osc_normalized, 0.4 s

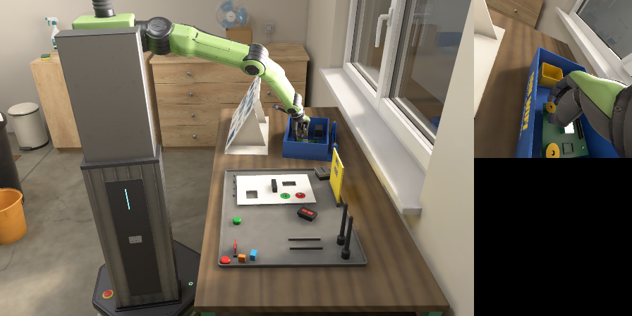R 170 -723 47, 0 4 -100, 72 -69 -2, 23, tips 11 28 123, 25 65 124, 5 68 125, -11 43 56. Base. Camera -1334 -242 825, 86 -12 -49, -15 -99 -2

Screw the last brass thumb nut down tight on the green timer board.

[0.001, 0.000, 0.015, -0.069, -0.075, 0.404, 0.35, 0.019, -0.022, 0.006, -0.004, 0.022, 0.009, 0.006, 0.002, 0.006, 0.007, -0.016, 0.058, 0.000, 0.000, 0.000]
